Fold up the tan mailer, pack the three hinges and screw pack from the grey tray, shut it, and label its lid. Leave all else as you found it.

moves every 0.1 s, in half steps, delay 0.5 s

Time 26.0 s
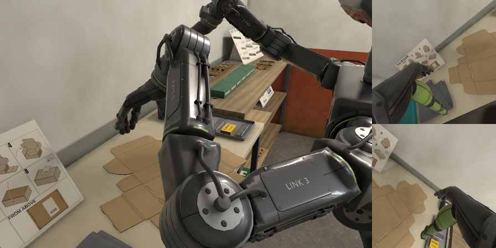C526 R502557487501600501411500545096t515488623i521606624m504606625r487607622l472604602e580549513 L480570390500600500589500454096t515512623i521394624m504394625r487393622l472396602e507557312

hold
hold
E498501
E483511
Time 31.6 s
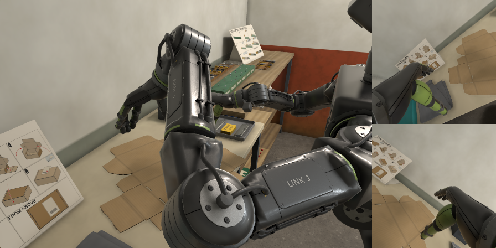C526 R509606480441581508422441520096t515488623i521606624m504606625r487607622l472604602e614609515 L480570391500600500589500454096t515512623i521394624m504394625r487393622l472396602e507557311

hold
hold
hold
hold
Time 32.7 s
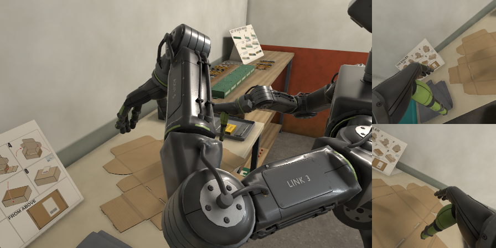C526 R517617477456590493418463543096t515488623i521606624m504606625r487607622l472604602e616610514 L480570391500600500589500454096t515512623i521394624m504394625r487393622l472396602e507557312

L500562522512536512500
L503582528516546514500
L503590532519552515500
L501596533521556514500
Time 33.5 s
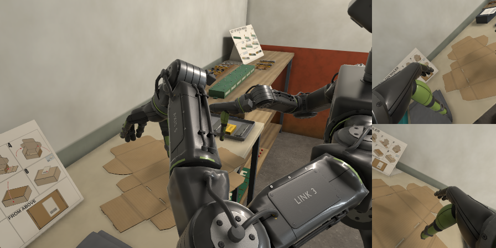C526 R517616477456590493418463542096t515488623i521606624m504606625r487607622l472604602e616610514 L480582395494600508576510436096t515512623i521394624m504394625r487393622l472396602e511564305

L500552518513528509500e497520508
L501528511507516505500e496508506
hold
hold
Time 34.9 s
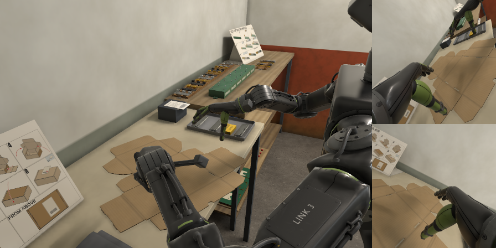C526 R517616477456590493418463542096t515488623i521606624m504606625r487607622l472604602e616610514 L479614408491593536520537409096t515512623i521394624m504394625r487393622l472396602e516577300

R441582494512490496500t500512500i500489500m500488500r500489500l501490503 L418542554504468496500t500488500i500511500m500511500r500511500l501509503
R452570493509492496500t500510501i500495501m500497500r500493500l500495502e471518481 L414544556504464496500t500490501i500504501m500503500r500507500l500505502
R466550495506494499500t500503500i500496500m500497500r500497500l500496501 L414544556503464496500t500497500i500504500m500503500r500503500l500505501
R484524499504496500500t500508500i500495500m500498500r500498500 L414542556503464496500t500492500i500505500m500502500r500502500
R496506500t501520498i500489499m500493499 L416542555503464496500t501480498i500512499m500507499
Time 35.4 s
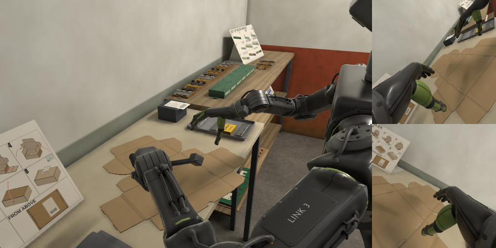C526 R514621477457590494416463540090t515494624i521598626m504599625r488600622l472600605e614612512 L475616411490593536526538411090t515506624i521402626m504401625r488400622l472400605e513580304

Rt500502500i500499500m500498500 L419542553503464496500t500498500i500501500m500502500
Rt500493500i500504500 L423540552504466498500t500507500i500496500m500501500e490530601
Rm500501500 L438532542504472498500
L454522529502480499500
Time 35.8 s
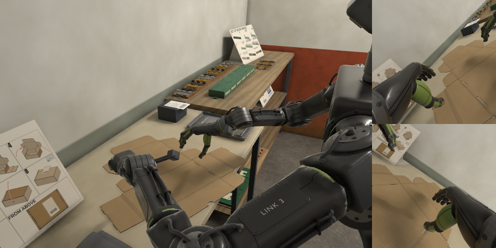C526 R501638476460592499413463531065t515508625i521587626m504589625r488588622l472590609e608617508 L454626424485592536551538423065t515492625i521412626m504411625r488412622l472411609e506588320

L476510514
R504498498 L493500504501496502500
hold
hold
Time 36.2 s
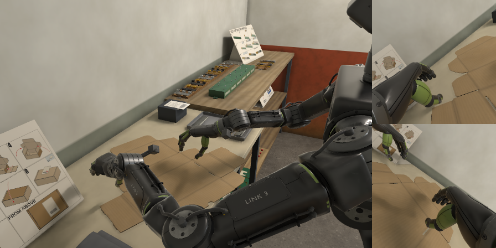C526 R501639476461592499412463530051t515517625i521581626m504585625r488586622l473588609e608617507 L438635435481592534568537437051t516483625i521419626m504415625r488414622l473413609e503596340

R501518502 L504514500
R501536502 L504530498
R503538501 L505534497
R502526499 L505526497
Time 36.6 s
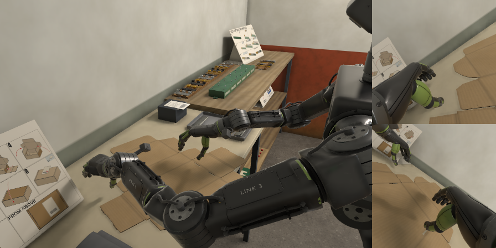C526 R501640476461592499412463530061t515509625i521585626m504585625r488586622l473588609e608617507 L429639440478592533576537446061t515491625i521415626m504415625r488414622l473413609e503598349

R502520499 L504520496
R502514499 L503514496
R502508499 L503512496
Rt500499500 L504512498
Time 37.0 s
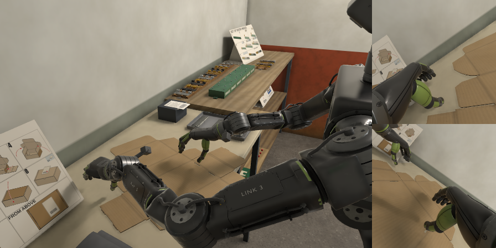C526 R501644476461592499412463530061t515509625i521585626m504585625r488586622l473588609e609618506 L429643440478592533576537447061t515491625i521415626m504415625r488414622l473413609e503600350

L502514499t500501500
Lt500502500
Rt500497500 Lt500503500
hold
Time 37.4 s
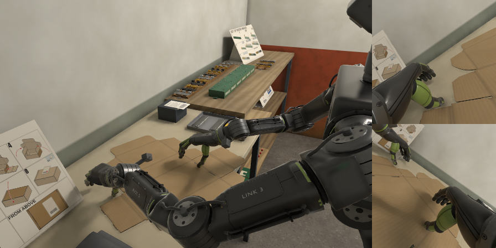C526 R501648476460592499412462530061t515509625i521585626m504585625r488586622l473588609e610620505 L429647440478592533576537447061t515491625i521415626m504415625r488414622l473413609e505602351

Rt500497500 L503512496t500503500
Rt500497500 L509508491
Rt500497500 L514504484t500504500
Rt500497500 L519500475t499507500
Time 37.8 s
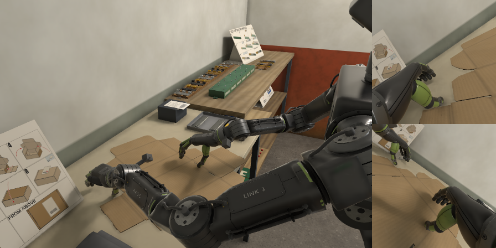C526 R501648476460592499412462530060t515510624i521585626m504585625r488586622l473588609e610620505 L430648439478592533576538447060t515490624i521415626m504415625r488414622l473413609e505602351

L523498466t499508500
L529500459t499508500
L531500455
L533502454
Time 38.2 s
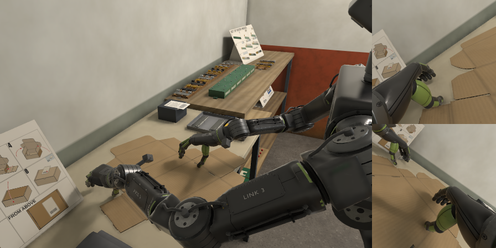C526 R501648476461592499412463530061t515509624i521585626m504585625r488586622l473588609e610620505 L431648439478592533576537447058t515487624i521415626m504415625r488414622l473413609e505602350

L536502455
L539502456
L539502458e519498448
L540502460e518496451
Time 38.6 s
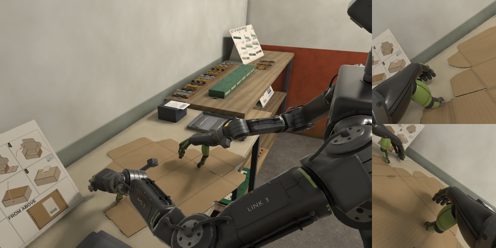C526 R501648476461592499412463530062t515508624i521585626m504585625r488586622l473588609e610620505 L435647432478592533576538447062t515491624i521415626m504415625r488414622l473413609e507604341

L541502462t498504499
L540502464
R503500501t501497500 L538496468
R501478502 L522472482t499504500
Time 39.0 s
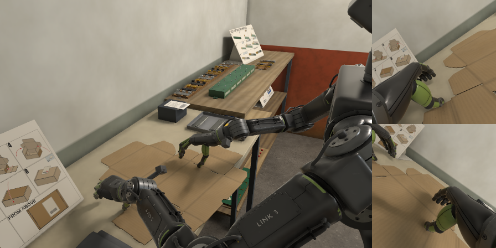C526 R501648476461592499412463530062t515508624i521585626m504585625r488586622l473588609e610620505 L443647423478592533576538447062t516492625i521415626m504415625r488414622l473413609e511606330

R502452499499500503500 L507446496500504500500
R522440482495500509500t500501500 L503432501502520504500t501499501
R547446463493498512500e529500508 L509436496504536507500t501496500
R549462460494498514500t500502500e533504504 L510450493504536509500t501496500
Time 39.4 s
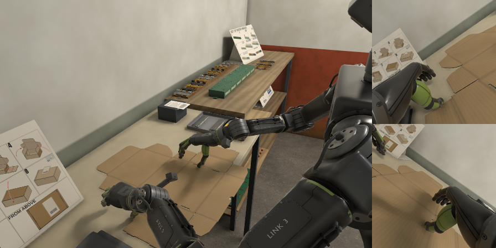C526 R501648476461592499412463530062t515508624i521585626m504585625r488586622l473588609e610620505 L451648415478592533576538447063t514493624i521415626m504415625r488414622l473413609e515606319

R541478466496498511500 L508464494504528507500e487440482
R535486472495498509500 L507474496504524503500e486442489
R534486474495498509500 L506478495504524503500
R533488472496498511500 L507478496503522505500
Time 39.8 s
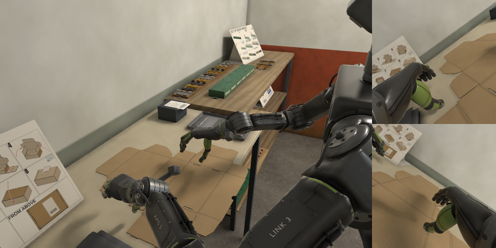C526 R502641474458591498413461531064t515506624i521585626m504585625r488586622l473588609e610619506 L453639414479592534572538442066t514496624i521415626m504415625r488414622l473413609e514600314

R538492468497496513500 L506474495503524505500
R545498464499494516500 L510472497503528505500e507516496
R548500465502494517500 L510470497503528505500
R547502463502494517500 L512472496504530504500
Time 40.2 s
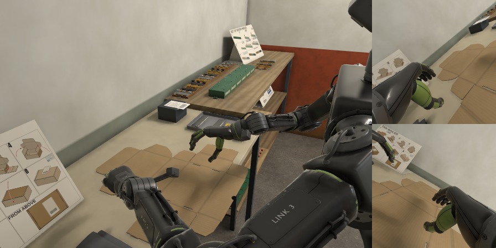C526 R512634466450586493417454531062t516508624i521585626m504585625r488586622l473588609e617620506 L455630412484589542553544428062t515492624i521415626m504415625r488414622l473413609e511587310

R551510459502492521500 L512468496505534506500
R561520452505488529500e589512463 L512464496504538507500
R568526448507486532500e600510450 L511460495504540509500
R564530453508488530500e599512433 L510466497505532506500
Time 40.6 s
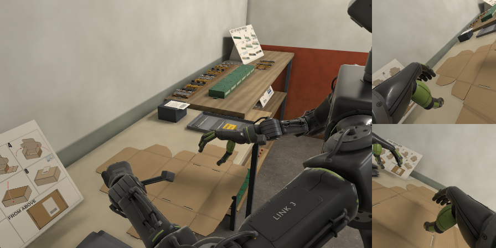C526 R520633459441580491421446529062t516508624i521585626m504585625r488586622l473588609e626623503 L456625411488588546537547420062t515492624i521415626m504415625r488414622l473413609e511583308

R555534462508492525500e581506438 L508476498502522504500
R550536466509492522500e549494469 L505482497502518504500
R548548470511494522500e523490497 L504488498501512502500
R547564474511498522500e503494505
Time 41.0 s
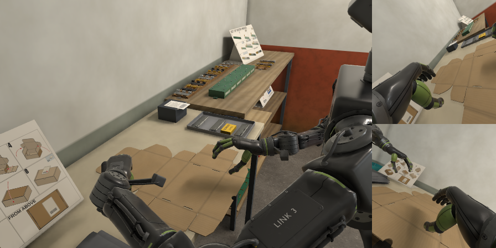C526 R531635449428569489431431522062t516508624i521585626m504585625r488586622l473588609e641626497 L458618410497586551513551415062t515492624i521415626m504415625r488414622l473413609e511588310

R538562481506498517500e491502504
R520554490503498510500e487508500 L503498501500500500500
R505534497502498504500e490508498
R503512501
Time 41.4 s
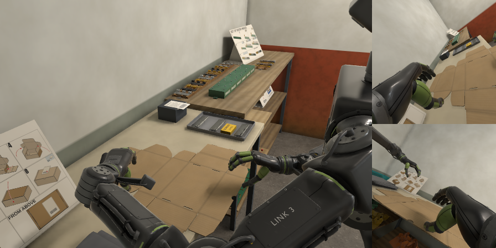C526 R543642441417555488444419513062t516508624i521585626m504585625r488586622l473588609e658627486 L459613410502585553496553415062t515492624i521415626m504415625r488414622l473413609e509589314

L500498500
hold
hold
hold
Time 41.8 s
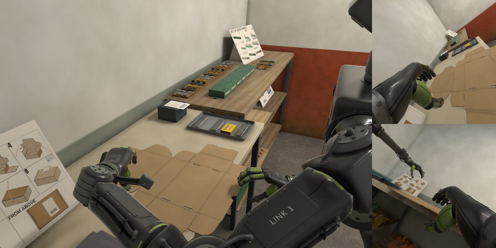C526 R549654437412547489452413509062t516508624i521585626m504585625r488586622l473588609e658627486 L460613410503585553496553415062t515492624i521415626m504415625r488414622l473413609e509589314

hold
R501500502
hold
R501500502
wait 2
R473498513500502500500t499505500i500495500m500495500r500495500l500494500
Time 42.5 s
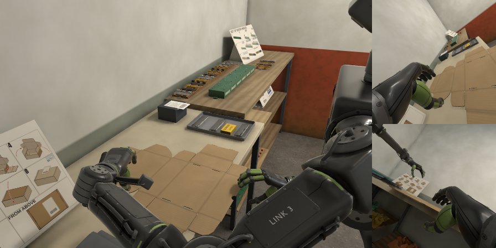C526 R549655437412547489452413508062t516508624i521585626m504585625r488586622l473588609e657627486 L459613410503585553496553415062t515492624i521415626m504415625r488414622l473413609e509589314

R446498527
R442498531t500505500m500495500r500495500l500495500
R451498527500502500500t500504500i500495500m500495500r500495500l500495500
R472498516t500504500i500495500m500495500r500495500l500494500
Rt500504500i500495500m500495500r500495500l500495500
Rt500504500i500495500m500496500r500495500l500495500
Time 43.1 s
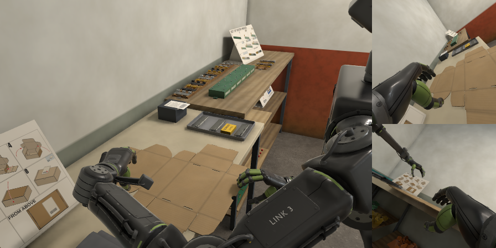C526 R548656437412547489452413508062t516508624i521585626m504585625r488586622l473588609e656628486 L459613410503585553496553415062t515492624i521415626m504415625r488414622l473413609e509589315

Rt500504500i500494500m500496500r500495500l500495500
Rt500504500i500494500m500496500r500495500l500495500
Rt500504500i500494500m500496500r500495500l500495500
Rt500504500i500494500m500496500r500495500l500495500
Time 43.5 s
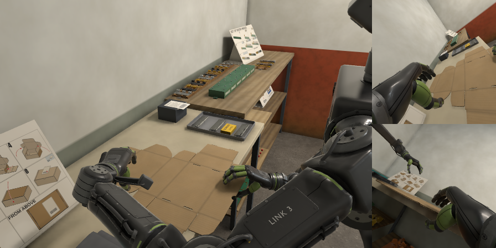C526 R536655444412547490452413509047t515515624i521578626m504577625r488578622l473578609e649631487 L459613410503585553496553415062t515492624i521415626m504415625r488414622l473413609e509589314

Rt500505500i500494500m500496500r500495500l500495500
Rt500505500i500494500m500496500r500495500l500495500
Rt500505500i500494500m500496500r500495500l500495500
Rt500505500i500494500m500496500r500495500l500495500
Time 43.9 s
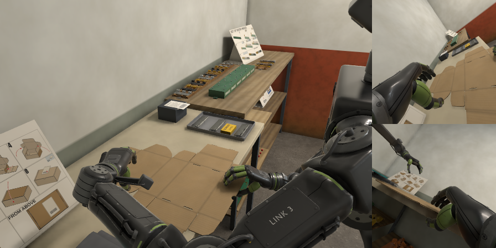C526 R536655444412547491452413509038t515519624i521572626m504572625r488573622l472572609e649631487 L459613410503585553496553415062t515492624i521415626m504415625r488414622l473413609e509589314

Rt500505500i500494500m500496500r500495500l500495500
Rt500505500i500499499m500496500r500497500l500495500
Rt500505500i500500499m500496500r500500499l500495500
Rt500505500m500496500l500495500
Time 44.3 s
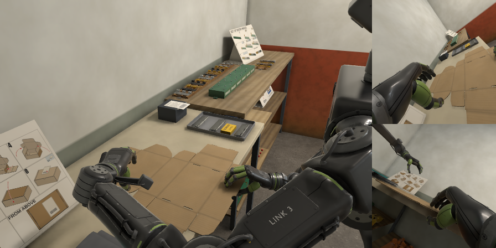C526 R536655444412547491452413509025t515525624i521563626m504567625r488565622l472565609e649631487 L459613410503585553496553415062t515492624i521415626m504415625r488414622l473413609e509589314

Rt500505500m499500500l500496500
hold
Rt501513496i500493498m500495498r500499500l501501500
Rt503525489i499486495m501491496r500498499
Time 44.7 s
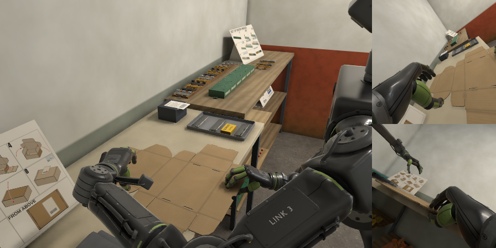C526 R536655444412547491452413509014t515531625i521559626m504562625r488561622l472559609e649631487 L459613410503585553496553415062t515492624i521415626m504415625r488414622l473413609e509589314

Rt504532483i499481492m501487495r500496499
Rt503525486m501487494r500495499l500498499
Rt503524487i499481491m501486494r501496499l500496499
Rr501496499
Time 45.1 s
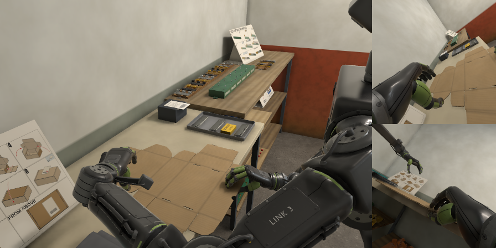C526 R536655444412547491452413509010t515535625i521559625m503562626r488562621l472555610e649631487 L459613410503585553496553415062t515492624i521415626m504415625r488414622l473413609e509589315

R500486500496500493500t502524488i497482492l500498499 L496524511504508500500
R496458500492500484500r500496499 L487564524513518498500
R493438504491500482500 L485590532519522497500
R493434504492498484500 L487590533519520497500
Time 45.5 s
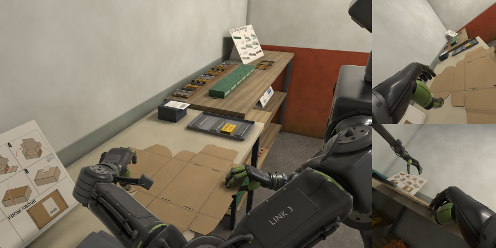C526 R536655444412546491453412509001t516543622i522558625m504561625r487560621l473556609e649631487 L459613410503585553496553415062t515492624i521415626m504415625r488414622l473413609e509589314

R495436503490500485500t502525487m500491495r500497499l500501501 L493584530519516497500
R493432504490500485500t502526487i495481492m500490496e479490530 L499576525519510497500
R494430505491500482500e454480561 L504566518516502496500
R494436505491500482500t502527486l500499500 L504538509510500497500
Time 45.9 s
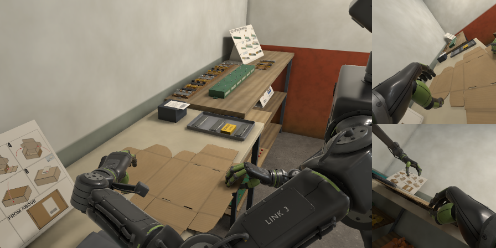C526 R536653444413549491450414510000t517542622i525556624m505558625r488558621l473554608e651630486 L458617411505583555492555417062t515492624i521415626m504415625r488414622l473413609e508593321

R496446502492498484500
R500468500495498489500t503529485i491485492l501498499
R502488499 L502498499
R502498499i492483491l502499499
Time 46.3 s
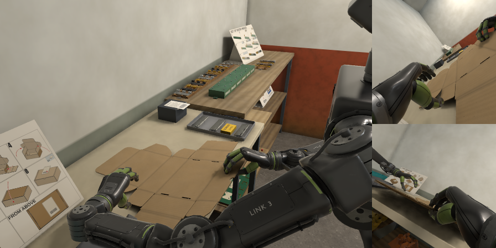C526 R533637445420559486439422517000t517542622i526555624m504557624r488557620l472554609e652629487 L456638419516572567483569430062t515492624i521415626m504415625r488414622l473413609e506603342

hold
hold
Ri500485493l499501500
R503498501
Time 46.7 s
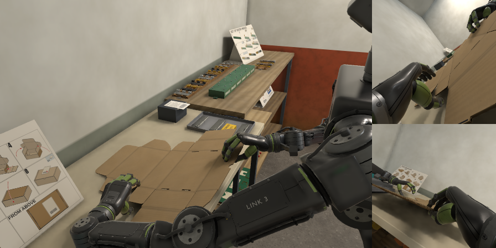C526 R532627446427566482432430520000t517540623i528552624m504556625r488557620l472554609e643626497 L456642421517569570484572433062t515492624i521415626m504415625r488414622l473413609e506605348

R502486499 L502496499
R500474500
R500478500501500497500
L503498501
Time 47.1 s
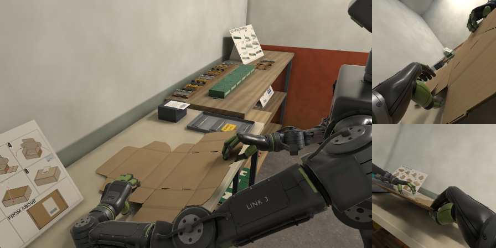C526 R532626445427566482431430520000t513541623i518554624m504556625r488556620l474553608e643626497 L456643421517569570484572433062t515492624i521415626m504415625r488414622l473413609e506605348

L509498513
L514498529
Rt508528485 L517498534
R502498499500502500500 L518498536
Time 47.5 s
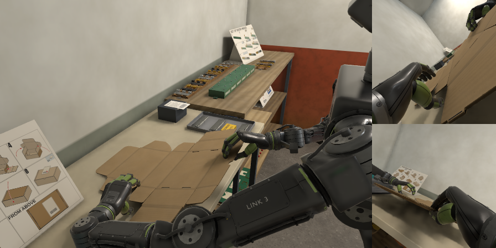C526 R532625445427566482431430520000t513541623i518554624m504556625r488556620l473554608e642626498 L456643421517569570484572433062t515492624i521415626m504415625r488414622l473413609e506605348

L518498536
R503502501 L516496532
R506528499504500507500 L510496520
R512560496507500514500e557514456
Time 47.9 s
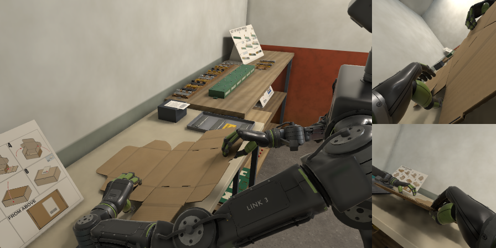C526 R532623445428567482431431520000t513541623i518554624m504556625r488556620l473555608e641625498 L457643424517569570484572433062t515492624i521415626m504415625r488414622l473413609e507606348

R515572495508500516500e563518442
R513568494508500516500e558524427
R511566495508500516500e548522425
R509568496509500513500e517510467 L503496501t501499501
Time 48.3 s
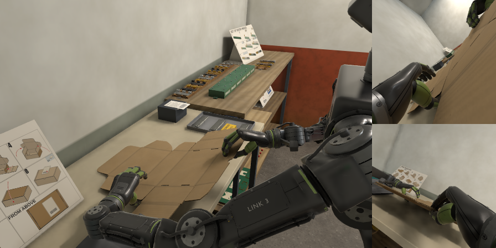C526 R532623445428567483431431520000t514541623i517554624m504556625r488556620l473555608e641626498 L461643431517569570484572433062t515492624i521415626m504415625r488414622l473413609e508608349

R510566497508500512500e485498519 L504494503498500501500
R509558500505500511500t507526487m500493496e475496530 L503494505
R506548499t506520492i503488495m500494497r500500501l500501501 L503492505498500501500
R504530498496500493500t506523490i502486494m500493496 L504490504498500501500
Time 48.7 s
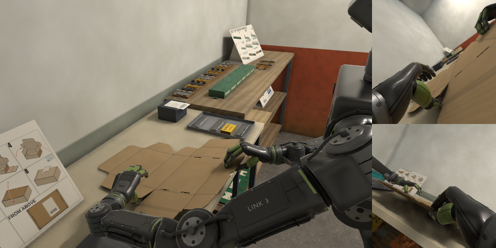C526 R534636445420558486440422516000t514541623i517554624m504555624r488555620l473555608e654630485 L461643432517569570484572433062t515492624i521415626m504415625r488414622l473413609e508608349

R500506500491500478500t506526487i501484493m501491496r500499500 L504490503
R498496501487500469500t506528486m501489495r500496499l500499500 L504490504498500501500t500498499
R496490502485498470500r500495498 L503492505
R496488502483498470500t506527487i501483492l500498499 L500492504498500501500
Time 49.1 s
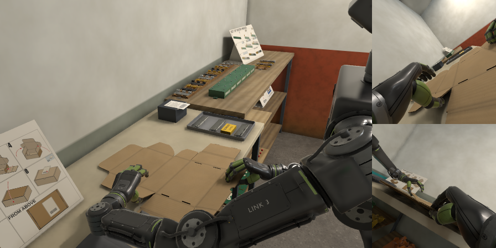C526 R535650444414550489449415512000t514541623i517554624m504556624r488555620l473555608e653631485 L461642432517570569484572432063t515492625i521415626m504415625r488414622l473413609e508608349

R494488501482498469500 L500492504
R494488501483498466500 L503492505498500501500
R495488503483498466500 L504494503
R494490501483498466500
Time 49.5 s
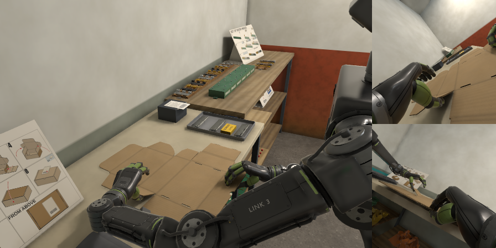C526 R535652444418556488443419515000t515541623i519555625m504558624r488557621l473556609e655631481 L462641433517571569483571432062t515492625i521415626m504415625r488414622l473413609e508608348

R492490502483498466500
R492490502483496466500t502528486m500491496r501496498
R492490502485496465500
R492490502485496465500 Lt500498501
